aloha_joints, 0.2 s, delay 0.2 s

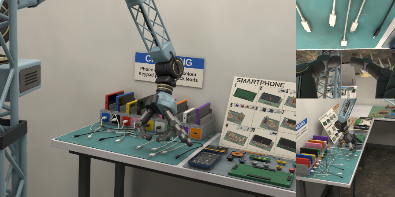R joints 31 59 -12 94 -2 53 73, 465 -420 60, -46 12 -88, -36 -93 6, 19, tips 0 -22 158, 30 125 157, 0 20 160, -30 124 157. Torso joints 645. Camera -938 -542 495, 97 10 -20, 12 -99 5
[0.550, 1.025, -0.214, 1.646, -0.036, 0.933, 1.276, 0.12, 0.000, -0.022, 0.158, 0.030, 0.125, 0.157, 0.000, 0.020, 0.160, -0.030, 0.124, 0.157, 0.645]

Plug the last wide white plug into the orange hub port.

[0.536, 1.054, -0.228, 1.627, -0.028, 0.943, 1.315, 0.12, 0.000, -0.023, 0.158, 0.030, 0.125, 0.157, 0.000, 0.020, 0.160, -0.030, 0.125, 0.157, 0.645]
